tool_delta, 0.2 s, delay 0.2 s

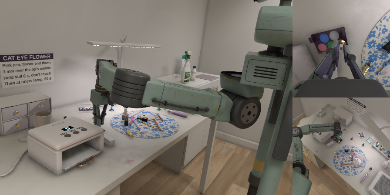R -173 407 959, -7 99 8, 73 0 68, 11. Base. Camera 458, 2 28 96, 100 -9 0

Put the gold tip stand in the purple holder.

R506501504500487500498 B500500500
